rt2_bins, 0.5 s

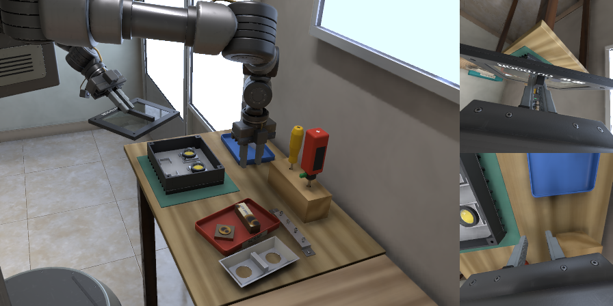R 536 -390 59, 0 0 -100, 96 -29 0, 36. L 390 -9 122, 21 -79 -58, 96 27 -1, 11. Base. Camera -219 -1026 658, 63 59 -50, 71 -70 6

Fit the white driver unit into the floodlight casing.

0 195 187 126 128 128 136 171 128 128 128 128 128 128 255 128 128 128
